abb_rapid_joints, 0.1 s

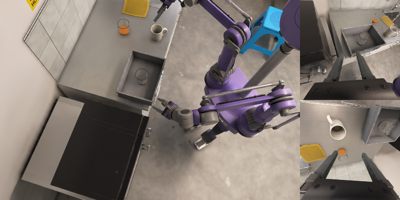R joints 81 4 92 34 80 -35, 186 -630 246, 49 -8 -87, 67 68 31, 80. L joints -20 5 97 41 62 130, 460 -140 232, 18 -71 -68, -87 -44 23, 40. Torso joints 322. Camera 722 197 1423, -19 -29 -94, -88 48 3
T_ROB_R: MoveAbsJ [80.9,3.7,91.9,33.5,80.2,-35.2], vmax, fine, tool0;
T_ROB_R: g_MoveTo 80.0;
T_ROB_L: MoveAbsJ [-19.5,5.2,96.6,41.3,62.5,129.5], vmax, fine, tool0;
T_ROB_L: g_MoveTo 40.0;
Set_torso [321.8];

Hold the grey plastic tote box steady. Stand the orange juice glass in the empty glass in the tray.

T_ROB_R: MoveAbsJ [75.7,9.2,95.8,27.5,75.6,-28.0], vmax, fine, tool0;
T_ROB_L: MoveAbsJ [-25.4,5.4,102.3,33.0,53.0,139.0], vmax, fine, tool0;
